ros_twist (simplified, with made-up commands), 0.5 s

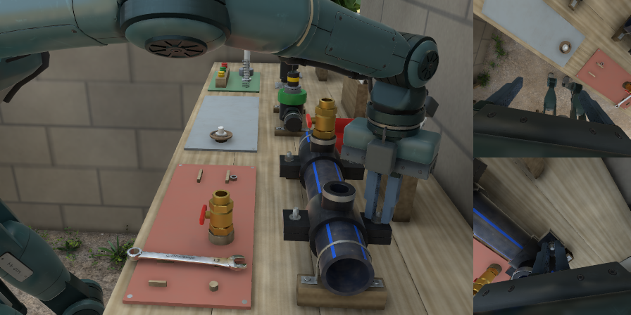R 586 -328 85, 1 0 -100, 63 -78 1, 12. L 415 205 263, 0 0 -100, 0 -100 0, 110. Base. Camera 236 -776 413, 27 86 -42, 95 -30 1

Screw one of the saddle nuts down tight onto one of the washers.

right_twist: {linear: {x: 0.000, y: 0.000, z: 0.000}, angular: {x: 0.00, y: 0.00, z: -0.01}}
right_gripper: {position: 0.027}
left_twist: {linear: {x: 0.000, y: 0.000, z: 0.000}, angular: {x: 0.00, y: 0.00, z: 0.00}}
left_gripper: {position: 0.110}
cmd_vel: {linear: {x: 0.000, y: 0.000}, angular: {z: 0.000}}
